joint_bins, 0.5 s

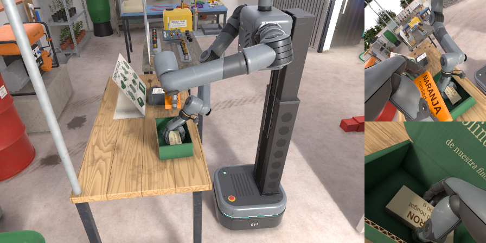R joints 47 -3 -87 60 9 -64 92, 499 189 819, 0 1 -100, 99 10 0, 54, tips 16 9 124, 27 79 125, 6 80 124, -16 80 121. L joints 60 95 -73 80 -32 83 80, 491 367 1168, -2 -11 -99, 0 99 -11, 96, tips 17 19 119, 29 -105 124, 6 -103 125, -18 -103 122. Torso joints 774. Base. Camera 495 1281 1655, -3 -83 -55, -100 6 -3

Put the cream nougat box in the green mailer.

128 128 128 127 128 129 128 156 126 103 131 130 145 131 128 134 129 128 131 129 128 128 128 128 128 128 128 242 128 128 128 128 128 128 128 128 128 128 128 128 128 128 128 128
